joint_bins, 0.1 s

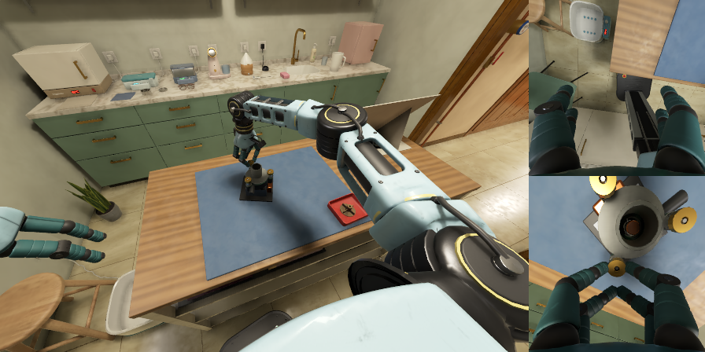R joints 93 25 -103 51 -80 83 94, 618 -228 117, 0 0 -100, -36 93 0, 18, tips 18 -17 131, 19 17 131, -19 6 127, -19 -6 127. L joints 131 63 -104 125 -62 98 -28, 353 213 296, 0 0 -100, 0 -100 0, 112, tips 19 66 131, 19 -66 131, -19 -66 131, -19 66 131. Torso joints 738. Base. Head -28 47. Camera 125 -38 578, 60 -33 -73, -47 -88 0

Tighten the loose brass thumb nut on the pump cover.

130 130 125 129 131 127 164 6 128 128 128 128 128 128 128 128 128 128 128 128 128 128 128 128 128 128 128 255 128 128 128 128 128 128 128 128 128 128 128 128 127 128 128 128 128 128
